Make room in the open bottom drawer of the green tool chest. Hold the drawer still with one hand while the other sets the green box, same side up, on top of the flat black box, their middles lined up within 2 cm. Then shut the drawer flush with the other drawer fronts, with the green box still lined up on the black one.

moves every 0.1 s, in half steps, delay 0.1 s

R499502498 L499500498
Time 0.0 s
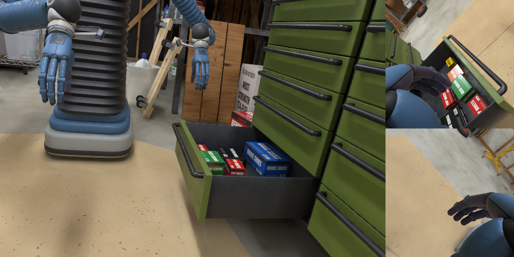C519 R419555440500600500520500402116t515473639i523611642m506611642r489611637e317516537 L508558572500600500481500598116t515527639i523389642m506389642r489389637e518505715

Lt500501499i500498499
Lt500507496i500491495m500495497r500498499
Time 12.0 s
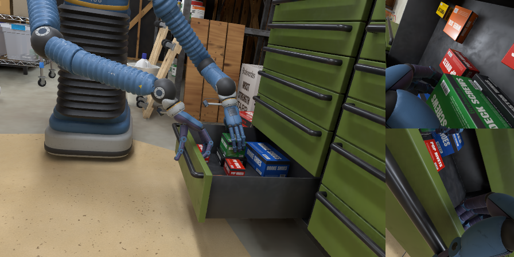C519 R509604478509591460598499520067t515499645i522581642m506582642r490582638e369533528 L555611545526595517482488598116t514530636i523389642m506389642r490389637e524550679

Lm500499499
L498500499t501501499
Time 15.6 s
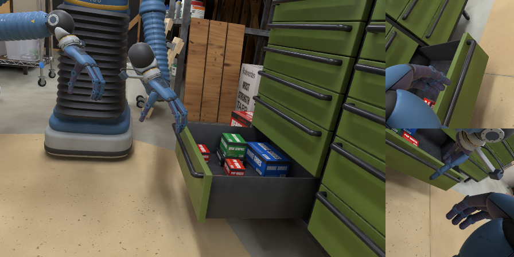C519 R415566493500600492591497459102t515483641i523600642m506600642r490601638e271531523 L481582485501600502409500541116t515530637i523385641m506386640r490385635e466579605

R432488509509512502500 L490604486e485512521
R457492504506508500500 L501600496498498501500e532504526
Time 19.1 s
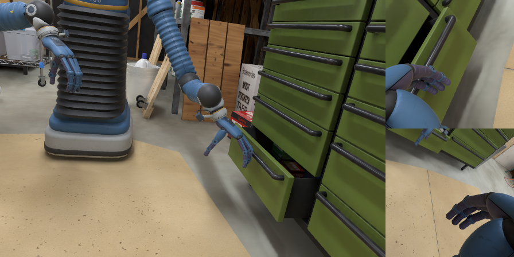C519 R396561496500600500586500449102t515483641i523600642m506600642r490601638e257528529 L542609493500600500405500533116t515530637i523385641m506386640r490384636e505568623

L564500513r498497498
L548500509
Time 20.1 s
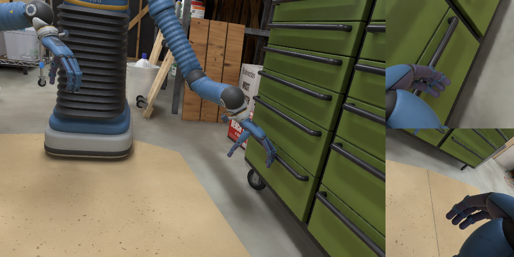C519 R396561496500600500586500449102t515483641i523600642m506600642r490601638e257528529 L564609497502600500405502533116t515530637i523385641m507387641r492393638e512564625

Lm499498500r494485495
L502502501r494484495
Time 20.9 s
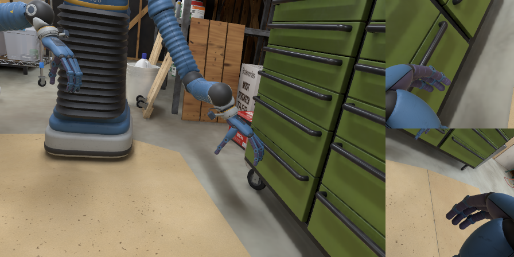C519 R396561496500600500586500449102t515483641i523600642m506600642r490601638e257528529 L550606495500600500405500532116t515530637i523385641m506386641r485375632e508566624

L422436483
L440442486
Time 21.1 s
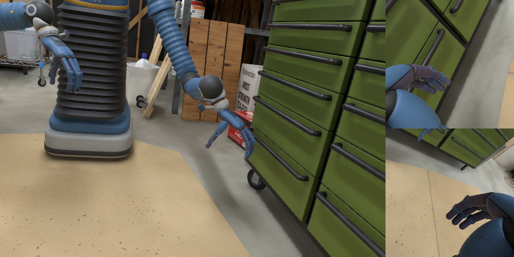C519 R396561496500600500586500449102t515483641i523600642m506600642r490601638e257528529 L541599493500600499405500532116t515530637i523385641m506386641r489383635e505568622

L458460491
L476480495
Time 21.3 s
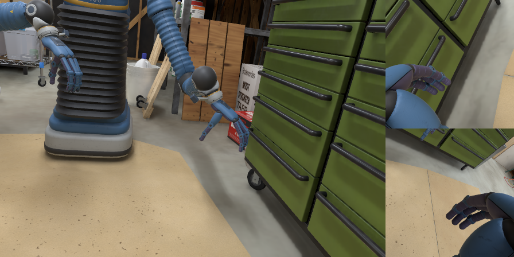C519 R396561496500600500586500449102t515483641i523600642m506600642r490601638e257528529 L535593492500600499405500532116t515530637i523385641m506386641r490384635e503568620

hold
hold
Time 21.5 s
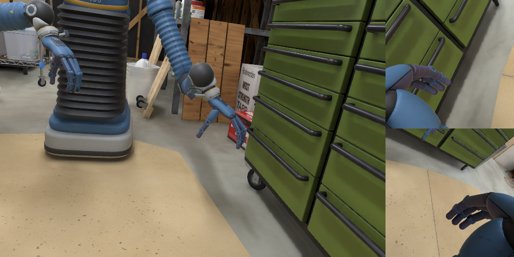C519 R396561496500600500586500449102t515483641i523600642m506600642r490601638e257528529 L533592491500600500405500532116t515530637i523385641m506386641r490385635e503568619

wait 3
R500502500 L501500498
hold
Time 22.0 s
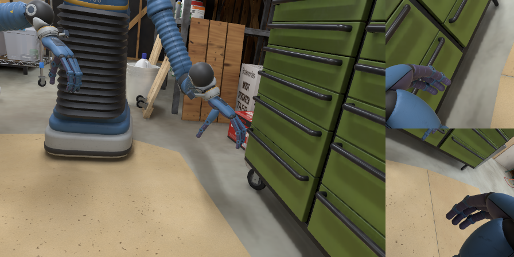C519 R396561496500600500586500449102t515483641i523600642m506600642r490601638e257528529 L533592491500600500405500532116t515530637i523385641m506386641r490385635e502568619

L500500500
hold
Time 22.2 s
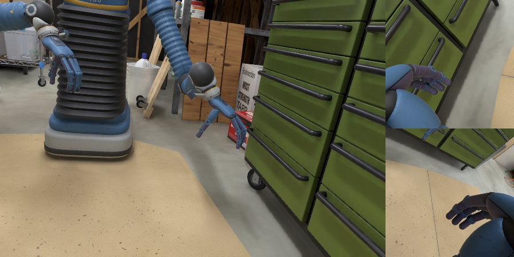C519 R396561496500600500586500449102t515483641i523600642m506600642r490601638e257528529 L533591491500600500405500532116t515530637i523385641m506386641r490385635e503568618

hold
R499502498
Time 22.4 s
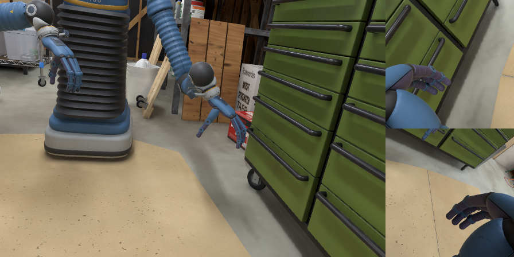C519 R396561496500600500586500449102t515483641i523600642m506600642r490601638e257528529 L533591491500600500405500532116t515530637i523385641m506386641r490385635e503568619

hold
hold
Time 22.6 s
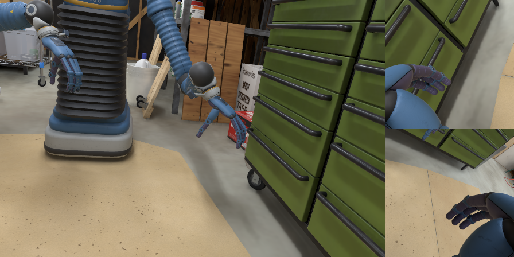C519 R396561496500600500586500449102t515483641i523600642m506600642r490601638e257528529 L533591491500600500405500532116t515530637i523385641m506386641r490385635e503568619

hold
hold
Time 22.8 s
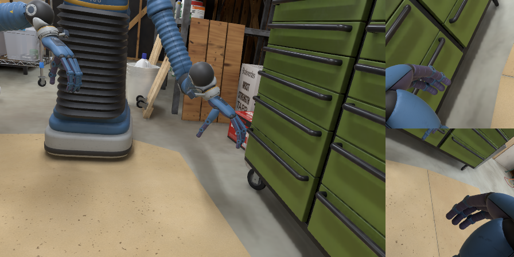C519 R396561496500600500586500449102t515483641i523600642m506600642r490601638e257528529 L533591491500600500405500532116t515530637i523385641m506386641r490385635e503568619

hold
hold
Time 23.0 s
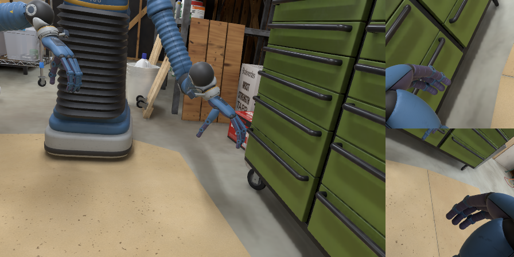C519 R396561496500600500586500449102t515483641i523600642m506600642r490601638e257528529 L533591491500600500405500532116t515530637i523385641m506386641r490385635e503568619

done
